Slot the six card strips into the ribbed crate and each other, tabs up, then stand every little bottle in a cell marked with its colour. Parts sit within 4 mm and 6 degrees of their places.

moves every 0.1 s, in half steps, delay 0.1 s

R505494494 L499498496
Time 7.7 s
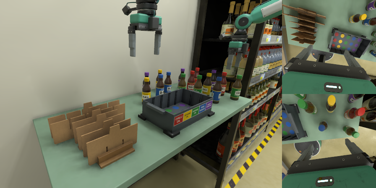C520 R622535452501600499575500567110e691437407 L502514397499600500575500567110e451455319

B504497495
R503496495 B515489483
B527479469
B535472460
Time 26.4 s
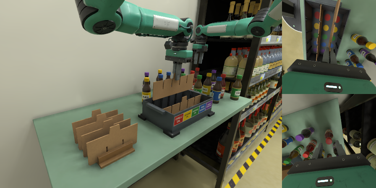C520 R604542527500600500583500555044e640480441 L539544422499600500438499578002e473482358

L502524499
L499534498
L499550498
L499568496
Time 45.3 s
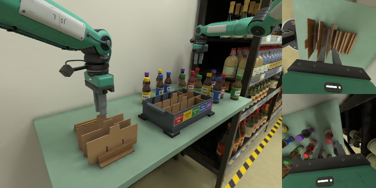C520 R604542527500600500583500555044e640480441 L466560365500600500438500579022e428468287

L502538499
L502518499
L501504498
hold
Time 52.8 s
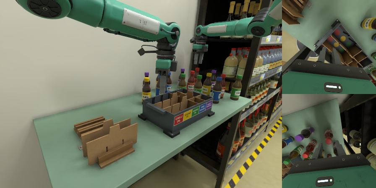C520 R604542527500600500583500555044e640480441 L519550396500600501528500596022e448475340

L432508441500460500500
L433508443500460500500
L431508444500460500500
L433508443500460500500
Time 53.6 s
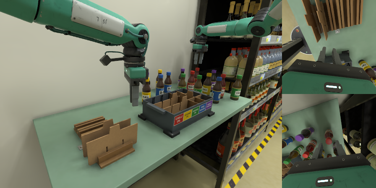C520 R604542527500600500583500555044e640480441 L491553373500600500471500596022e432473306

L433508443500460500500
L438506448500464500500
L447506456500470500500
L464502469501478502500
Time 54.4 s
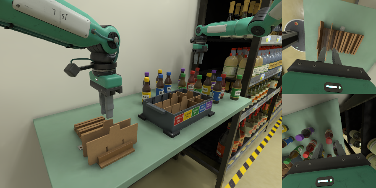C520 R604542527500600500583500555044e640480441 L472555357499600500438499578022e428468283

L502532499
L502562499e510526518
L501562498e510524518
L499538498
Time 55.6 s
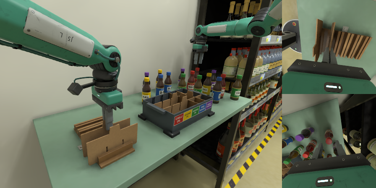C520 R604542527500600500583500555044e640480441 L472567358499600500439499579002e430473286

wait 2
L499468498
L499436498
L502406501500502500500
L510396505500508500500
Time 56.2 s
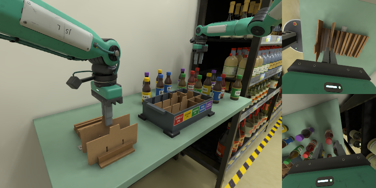C520 R604542527500600500583500555044e640480441 L472561358499600500438499579002e428470284

L530410522500520500500
L549440537500532500500
L560472547500538500500e505506580
L560492547500540500500
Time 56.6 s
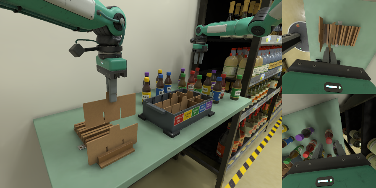C520 R604542527500600500583500555044e640480441 L478544362499600501449499586002e427466288

L560500547500540500500
L560502547500540500500
L560502545500540500500
L560500545500540500500
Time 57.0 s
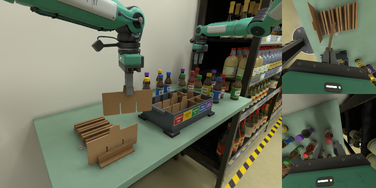C520 R604542527500600500583500555044e640481441 L490543373499600500476500597002e430469305

L560496547500540500500
L560494547502540499500
L560494545502540499500
L560492545500540500500
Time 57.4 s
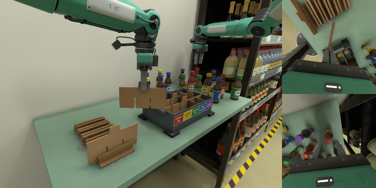C520 R604542527500600500583500555044e640481441 L502543383499600500505500600002e435471321

L560490545500540500500
L560492545500540500500
L560492545502540499500
L558490545502540499500
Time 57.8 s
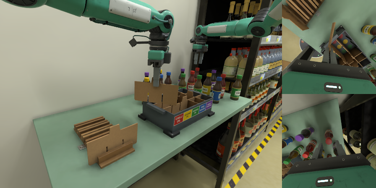C520 R604542527500600500583500555044e640481441 L515542393499600500533500594002e443471336

L558490545500540500500
L558492545500540500500
L560492545500540500500
L557492543502540499500
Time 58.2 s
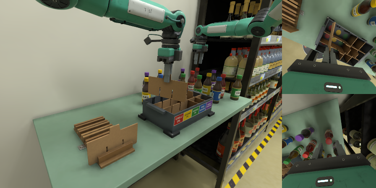C520 R604542527500600500583500555044e640481441 L527540403499600500559501581002e453469350

L551492537502536499500
L540492530502528499500
L522494516500516500500
hold
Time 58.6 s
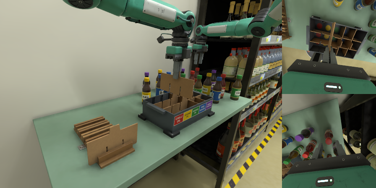C520 R604542527500600500583500555044e640481441 L537539412499600501577500563002e463467359

hold
hold
hold
hold
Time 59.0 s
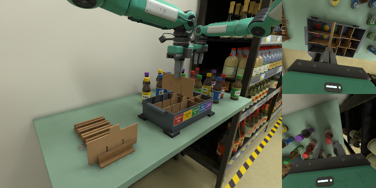C520 R604542527500600500583500555044e640481441 L538539413499600500579500561002e464467360

hold
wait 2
L499530496
L501556496500498500500
L501560496
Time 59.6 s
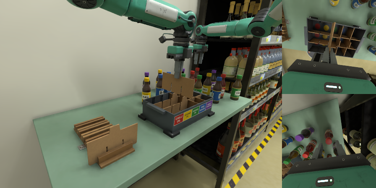C520 R604542527500600500583500555044e640481441 L538541413499600500579501561002e464468360

L501546498
L499552498
L501566496
L499574496
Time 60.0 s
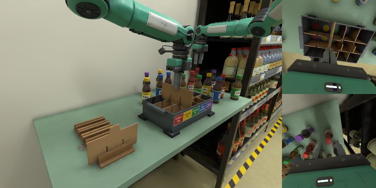C520 R604542527500600500583500555044e640481441 L538553413499600500578501562002e467474359

L499572498
L499552498
L501528496
hold
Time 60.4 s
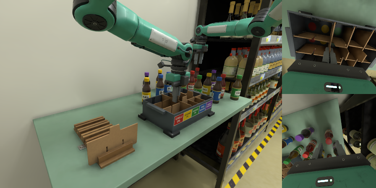C520 R604542527500600500583500555044e640481441 L538567412499600500578501562002e471481358

L499502496
hold
hold
L499502498500500500520
hold
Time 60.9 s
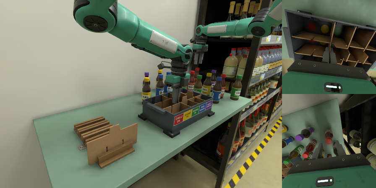C520 R604542527500600500583500555044e640481441 L538568412499600500578501562002e471481358

hold
hold
L501480496
L499454496
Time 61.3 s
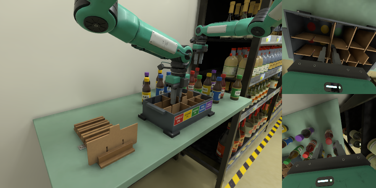C520 R604542527500600500583500555044e640481441 L538569413499600500578501562022e471481358

L494424494500496500500
L486404488500492500500
L473414473500482500500
L459446456500470500500
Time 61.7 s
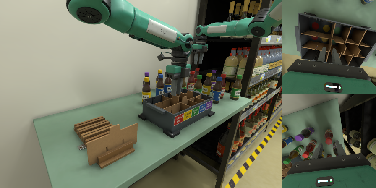C520 R604542527500600500583500555044e640481441 L537555411499600500577501564022e466475358

L450478444500462500500
L447496441500460500500
L447504443500460500500
L447508443498462499500
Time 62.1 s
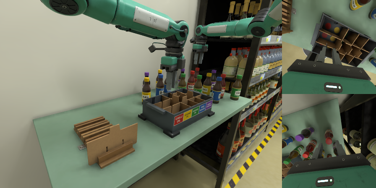C520 R604542527500600500583500555044e640481441 L528548402499600501559500581022e455472349

L445506443500462500500
L445506443500460500500
L447508443500460500500
L447508443500460500500
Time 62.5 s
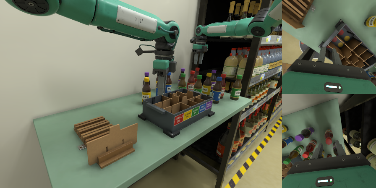C520 R604542527500600500583500555044e640481441 L517550390499600501534500594022e445474336

L447506443500462500500
L447506443500462500500
L446506445500460500500
L447508443500460500500
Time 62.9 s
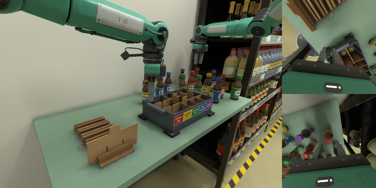C520 R604542527500600500583500555044e640481441 L506551379500600501506499600022e437475321

L447508443500462500500
L447508443498462501500
L446506445500460500500
L448506445500460500500
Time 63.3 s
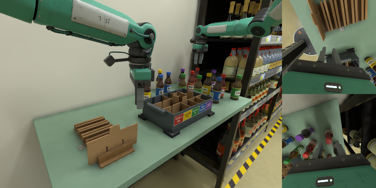C520 R604542527500600500583500555044e640481441 L495553367499600500478500598022e432474305

L447506443500460500500
L447508443500462500500
L451506448500464500500
L458506456500470500500
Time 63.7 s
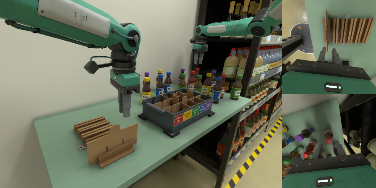C520 R604542527500600500583500555044e640481441 L484555356500600500451499587022e429471288

L472502471500478500500
L487500485
hold
L502500499
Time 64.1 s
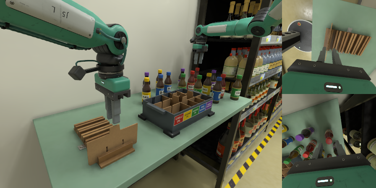C520 R604542527500600500583500555044e640480441 L478555350500600500438500578022e428468279

hold
L501518498
L501550498
L501562498500502500500
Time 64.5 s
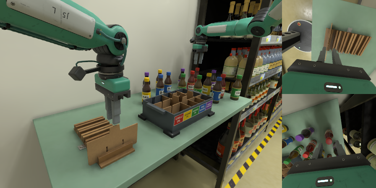C520 R604542527500600500583500555044e640480441 L478557350500600500438500578022e428469279

L501550498
L502528499
hold
hold
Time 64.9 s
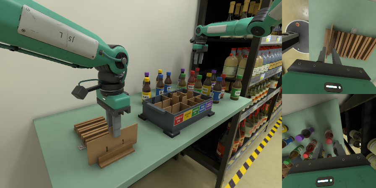C520 R604542527500600500583500555044e640481441 L478567350500600500439500579022e430474281

hold
L499498498500500500478
L499500498
hold
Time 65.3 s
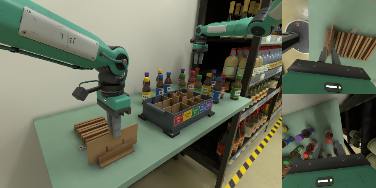C520 R604542527500600500583500555044e640481441 L478567350500600500439500579007e430474281

hold
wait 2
L499470498
L500438500e487470498
L502408501500502500500e482456497
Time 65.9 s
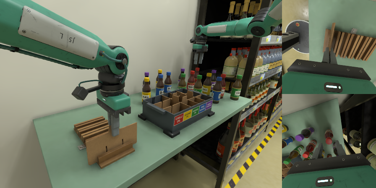C520 R604542527500600500583500555044e640481441 L478566350500600500439500579002e430473280

L511398507500508500500
L523412522500520500500
L536440537500532500500
L543470545500538500500
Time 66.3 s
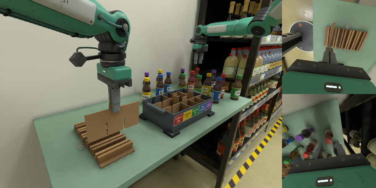C520 R604542527500600500583500555044e640480441 L480547352500600500444500583002e427466281

L546488547500540500500
L545498545500540500500
L545500545500540500500
L545500545500540500500
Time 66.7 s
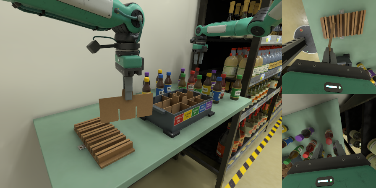C520 R604542527500600500583500555044e640480441 L489543362500600500469500595002e428468295

L545502545502540499500
L545502545502540499500
L543500545502540499500e523500575
L543498545500540500500
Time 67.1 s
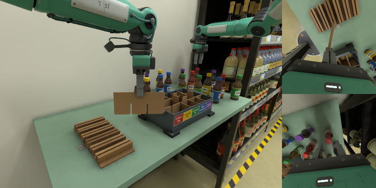C520 R604542527500600500583500555044e640480441 L498544372500600500498500600002e432471310

L543498545500540500500
L545498545500540500500
L544498543502540499500
L542498544502540499500
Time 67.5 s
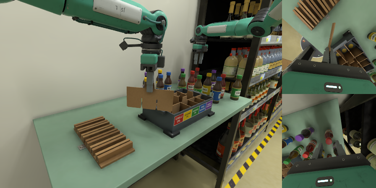C520 R604542527500600500583500555044e640481441 L507544382500600500527500596002e437471325

L542500544500540500500
L543498545500540500500
L543498545502540499500
L545498545502540499500
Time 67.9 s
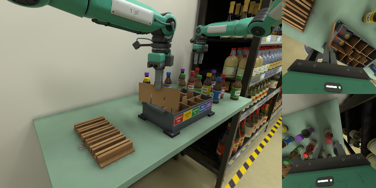C520 R604542527500600500583500555044e640481441 L516544392499600500553501585002e444470338

L542498542502538499500
L536496537501534502500
L530498529500528500500
L517498516500516500500
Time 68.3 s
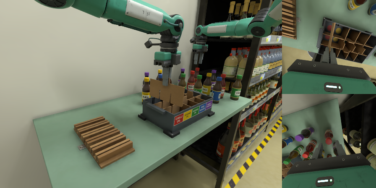C520 R604542527500600500583500555044e640481441 L525544402499600500574500567002e452469348

hold
hold
hold
L499510496
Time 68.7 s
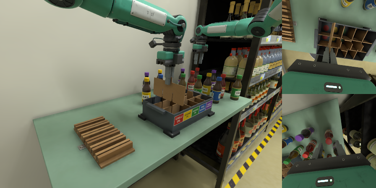C520 R604542527500600500583500555044e640481441 L527544404499600500579501562002e454468351

L501524498
L501532498
L501536498
L499550496
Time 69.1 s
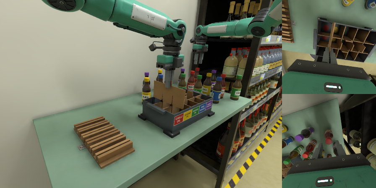C520 R604542527500600500583500555044e640481441 L527548404499600500579501562002e455470351

L499566496
L499576496
L499572498
L499552498
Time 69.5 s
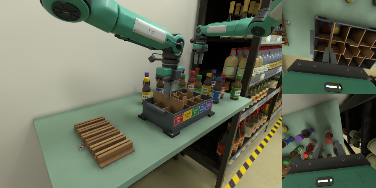C520 R604542527500600500583500555044e640481441 L527561404499600500579501562002e458477350

L499528496
L499508496
hold
hold
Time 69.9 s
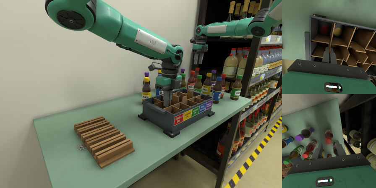C520 R604542527500600500583500555044e640481441 L527568404499600500579500562002e460480349

R501530489
R504560484
R502560485
R500536492
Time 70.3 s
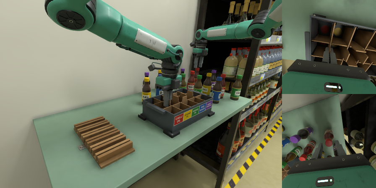C520 R604550526500600500583500555044e640483440 L527568404499600500579500562002e460480349

R499514496
hold
R499496496
R499496496500500500473
hold
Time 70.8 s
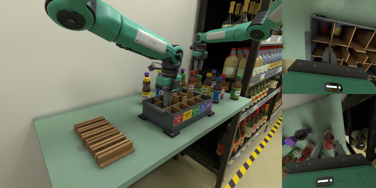C520 R604554525500600500583500555044e638484439 L527568404499600500579500562002e460480349

R499498496
R499498496
hold
hold
R495472491 L499500498500500500520
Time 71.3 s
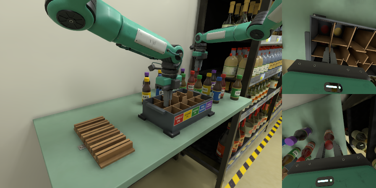C520 R604554525500600500583500555026e638484439 L527568404499600500579500562002e460480349

R489442485 L499496498
R482412474 L499474498
R474398464 L499446496
R471390459 L493418492
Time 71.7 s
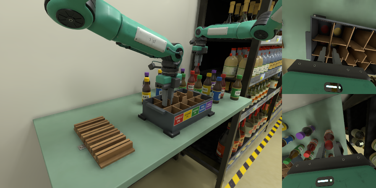C520 R601542522500600500583500555026e643484439 L527565404499600500579501562022e460479349

R468390457 L487406485
R468394457 L467418466
R466398456e505480509 L445442443500500500505
R458408446e500486508 L430468427
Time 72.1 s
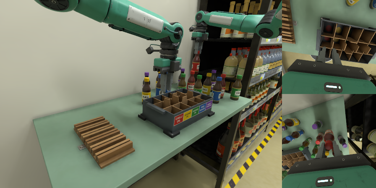C520 R595521514500600500583500555026e648482439 L523548399499600500579500562022e452471348

R447424435e502484508 L424486423500500500503
R437454423e509482508 L426498420
R433478416e513474509 L424498423
R431496410e511476509 L424498421
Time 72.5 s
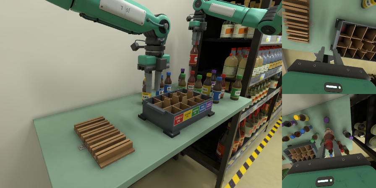C520 R584509500501600500583499555026e651478440 L508546384500600501579500562030e439465332

R430502408e496488507 L424496423500500500505
R430504408e488494508 L424496421
R427504409e475498508 L424496421
R427504409e472494511 L424496423
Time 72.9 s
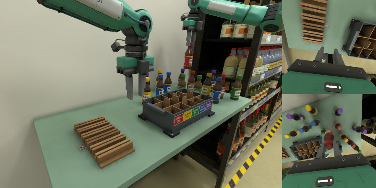C520 R571510482501600500583499555026e652476441 L492545368500600501579500562035e428460312

R428506409e463502509 L424498423498500501505
R431508410e456512505 L424498423
R431512410e452506508 L426496422
R432516412e450506507 L426496422
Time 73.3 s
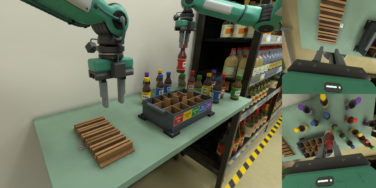C520 R556512464500600500583500555026e645476442 L476544352500600500579500562040e423454289

R434518413e444518500 L427496424500500500504
R434520413e436528494 L437496436
R434522413e433528493 L451498450
R432522414e433510499 L475498472
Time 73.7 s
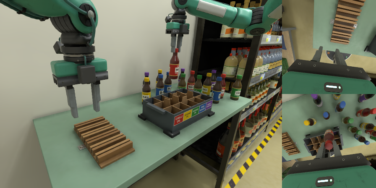C520 R542517446501600500583499555026e634479442 L462544337500600500579500562044e424446267

R435522415e430506498 L493498490
R435520415e428514490
R437522415498500501500
R436520413
